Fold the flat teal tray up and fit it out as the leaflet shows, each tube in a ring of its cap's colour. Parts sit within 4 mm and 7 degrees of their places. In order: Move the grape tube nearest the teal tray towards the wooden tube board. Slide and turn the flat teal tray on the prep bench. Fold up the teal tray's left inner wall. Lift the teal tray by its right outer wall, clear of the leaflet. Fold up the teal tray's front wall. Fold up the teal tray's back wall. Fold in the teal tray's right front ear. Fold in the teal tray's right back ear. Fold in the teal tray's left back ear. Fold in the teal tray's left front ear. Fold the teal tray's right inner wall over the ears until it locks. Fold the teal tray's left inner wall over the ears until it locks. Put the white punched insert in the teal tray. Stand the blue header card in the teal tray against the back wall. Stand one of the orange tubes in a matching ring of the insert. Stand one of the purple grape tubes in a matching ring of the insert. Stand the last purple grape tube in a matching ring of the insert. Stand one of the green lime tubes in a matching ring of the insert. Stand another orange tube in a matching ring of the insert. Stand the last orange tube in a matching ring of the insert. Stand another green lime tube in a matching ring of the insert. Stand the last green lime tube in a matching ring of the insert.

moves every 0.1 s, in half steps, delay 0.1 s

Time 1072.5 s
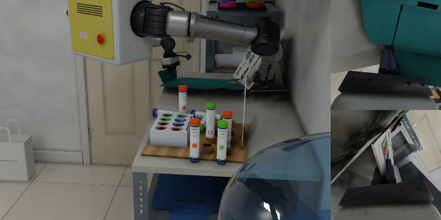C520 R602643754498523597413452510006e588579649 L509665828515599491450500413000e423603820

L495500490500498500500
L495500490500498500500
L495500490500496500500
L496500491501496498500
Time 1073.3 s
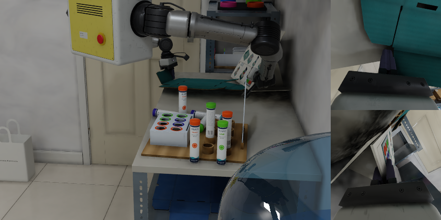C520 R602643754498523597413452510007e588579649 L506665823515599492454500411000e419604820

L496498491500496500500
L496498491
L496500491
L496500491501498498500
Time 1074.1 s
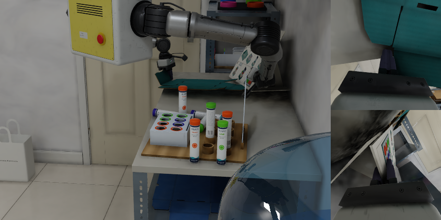C520 R602643754498523597413452510008e588579649 L504665821515599492457500410000e417604820

hold
hold
hold
hold
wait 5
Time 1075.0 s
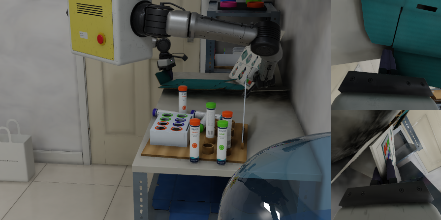C520 R602643755499523597413452510009e588579649 L504665821515599492457500410000e417604820

hold
hold
hold
hold
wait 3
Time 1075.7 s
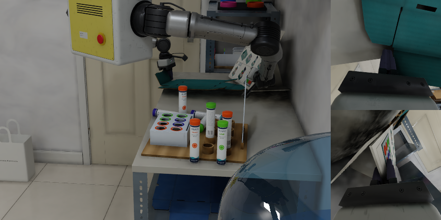C520 R602643755499523597413452510008e588579649 L504665821515599492457500410000e417604820

hold
hold
hold
hold
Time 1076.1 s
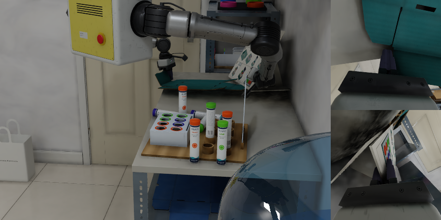C520 R602643755499523597413452510009e588579649 L504665821515599492457500410000e417604820

hold
hold
hold
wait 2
R509498501496502500500 L517484503
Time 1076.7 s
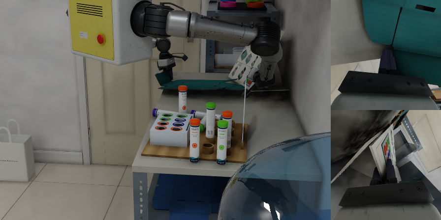C520 R602643755499523597413452510009e588579649 L504665821515599492457500410000e417604820

R504494500494496499500 L536470503500500500510
R502494501494494499500 L559458496499500497506
R500496500495494497500 L573456481499498497509
R498498499493494496500 L580470462499496494500
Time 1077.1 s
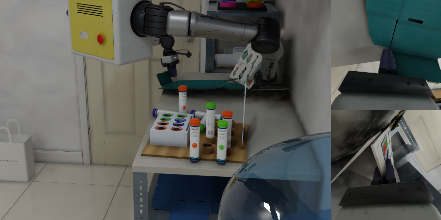C520 R601641755492522597413451504004e588576651 L513659820516598492457500410000e426603820

R496496500495492497500 L583484446498494492515e569502484
L584494437497492493500
R497498501497496498500 L585492435497494493520
L582494436498494492500
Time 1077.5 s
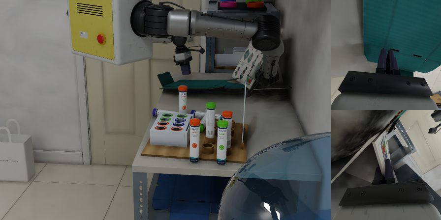C520 R601641755489523597412452501003e588575653 L531655808521597491461500408014e442604815

L582494436498494492510
L582494436498494492500
L584494437498494492506
R500500500 L584494437498494492500
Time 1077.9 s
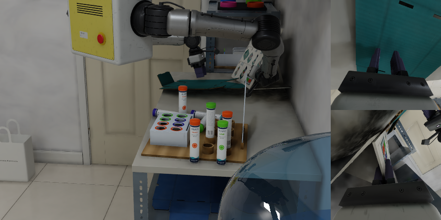C520 R601641755489523597412453501003e588575653 L549654794527596491465501406033e457606806

L582494436497494493506e572494453
L582492436495494492500
L582492440496494491504
L575500448498494492500
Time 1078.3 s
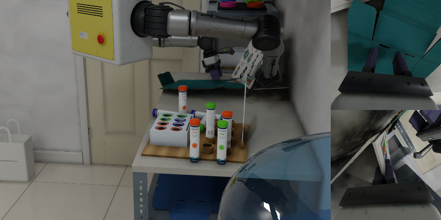C520 R601641755488523597412453501003e589575652 L567652780532594489469500405044e473605795

L563508459499494494500
L547520477
L533528492
L518524497
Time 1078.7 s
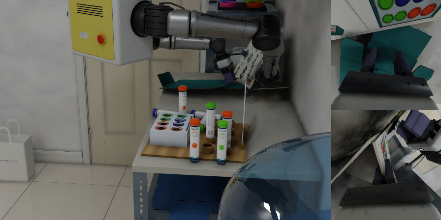C520 R601641755488523597412453501003e589575653 L579655773536593489472500404045e482604783

L508516498
L506516499
L506518499
L507518497
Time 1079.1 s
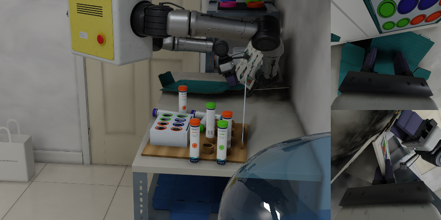C520 R601641755488523597411454500003e588575652 L581658773535593489472499404045e484604781

L505518496
L505518496
L501512498
L499510497
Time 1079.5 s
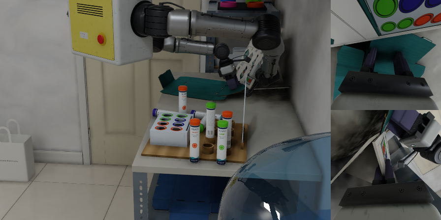C520 R601641755488524596412453501003e589574653 L582661772536593490472500404045e484605779

hold
hold
hold
R500498500500500500500
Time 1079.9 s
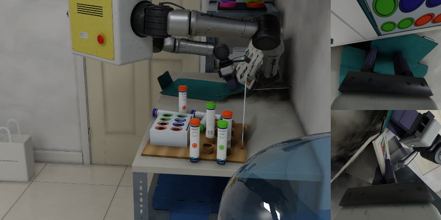C520 R601641755488525596412453501003e589574653 L582662772536593490473501404045e485605779

hold
hold
hold
hold
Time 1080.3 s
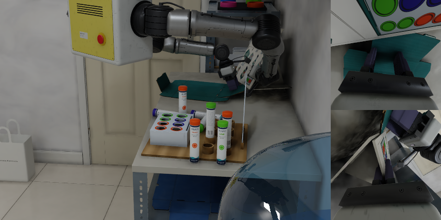C520 R601641755488525596412453502003e589574653 L582662772536593490473501404045e485605779

hold
hold
R500498500
hold
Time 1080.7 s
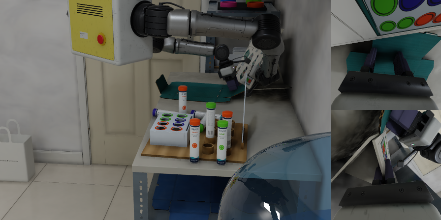C520 R601641755488525596412453502003e589574653 L581662772536593490472500404045e484606779

hold
hold
hold
hold
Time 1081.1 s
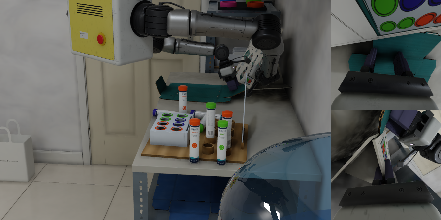C520 R601641755488525596412453502003e589574653 L582662772536593490472500404045e484606779

hold
Re499512490 L501502498
hold
L502504497500502500500
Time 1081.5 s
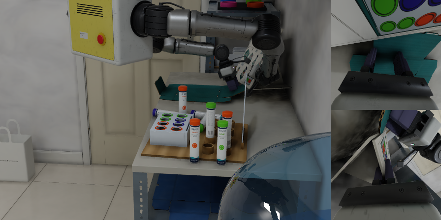C520 R601641755488525596412453502003e588575652 L582662772536593490472500404045e484606779

R500498500e498508492 L504504498
L505504496
hold
L502506497
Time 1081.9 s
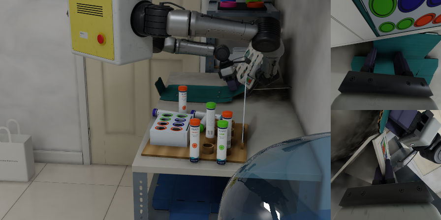C520 R601641755489526596412453502003e588576651 L582663771536593490472501404045e485605777

R499496502 L504506498
L504506498
L502506497500502500500
L500506496
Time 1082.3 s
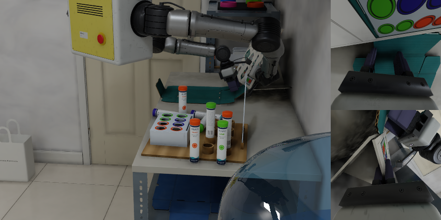C520 R601641755489526596411454502003e588576651 L583663771536593490472501404045e486605777

R499494502 L503508495499502502500
L503508495
L501512494
L501512494
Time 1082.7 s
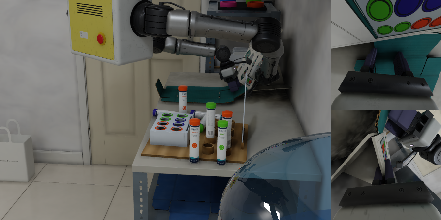C520 R601641754489526596411454502003e588576650 L583663771537592490471501404045e486605776

L500512493
L500514493
R496492502
L499514494
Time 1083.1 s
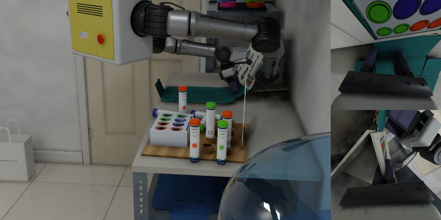C520 R601641754489526596411455502003e588576650 L584664770537592490471502404045e486605775

L500516493
L498518492
L498518492
L497518493
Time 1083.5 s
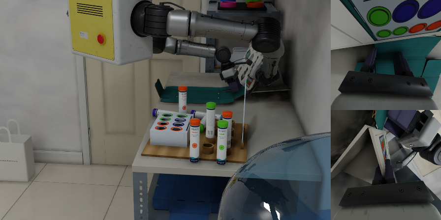C520 R601642754490526596411455503003e588576650 L584664770538592490471502404045e486605775

L497518493
L497518493
L497520493
hold
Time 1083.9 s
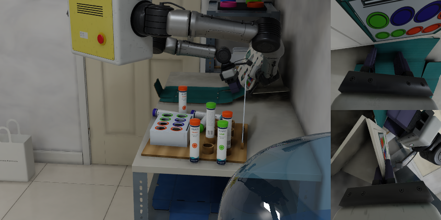C520 R601642754490526596411455503003e588577650 L584665769538592490471502404045e487606774

hold
hold
R493490503
hold
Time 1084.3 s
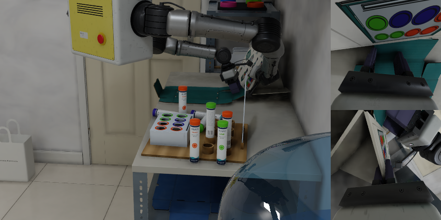C520 R601642754490527596411455503003e588576650 L584665769538592490471502404045e487606774

hold
hold
hold
hold
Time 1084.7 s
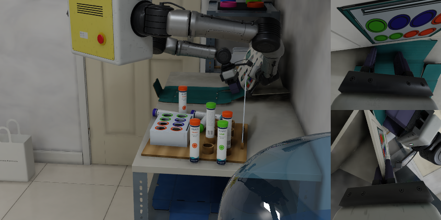C520 R601641755490527596411455503003e588576650 L584665769538592490470502404045e487606774

hold
hold
hold
hold
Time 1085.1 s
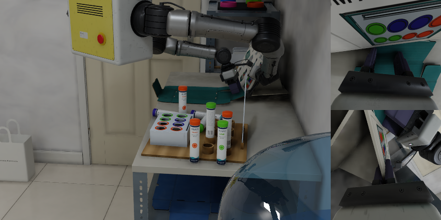C520 R601641755489526596411455502003e588576650 L584665769538592490470502405045e487606774

hold
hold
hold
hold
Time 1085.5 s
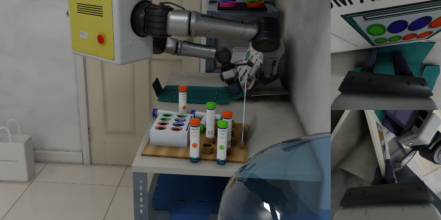C520 R601641755489526596411454503003e588576650 L584665769537592490471502404044e487606774

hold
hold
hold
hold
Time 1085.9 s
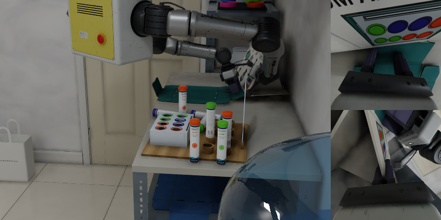C520 R601641755490526596411454503003e588576650 L584665769537592490471502404045e487606774

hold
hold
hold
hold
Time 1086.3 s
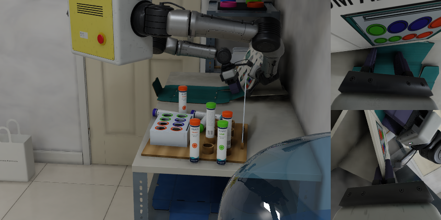C520 R601641755490526596411454503003e588576650 L584665769537592490471502404045e487606774

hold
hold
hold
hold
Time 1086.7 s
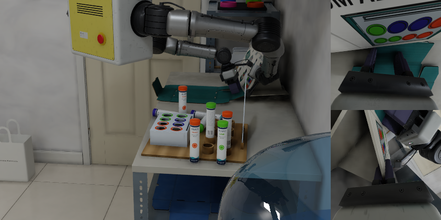C520 R601641755490526596411454503003e588576650 L584665769537593491471502404045e487606774

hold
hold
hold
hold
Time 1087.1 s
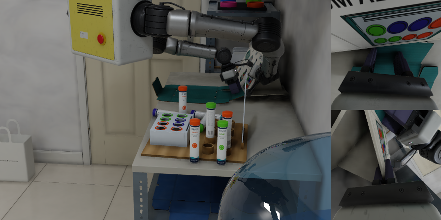C520 R601641755490526596411454503003e588576650 L584665769537593491471502404044e487606774

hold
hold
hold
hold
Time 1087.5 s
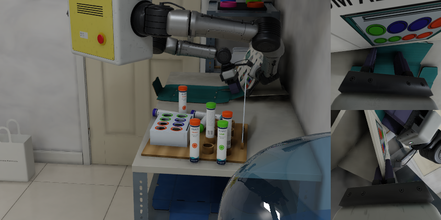C520 R601641755490526596411454503003e588576650 L584665769536593491471502404044e487605773

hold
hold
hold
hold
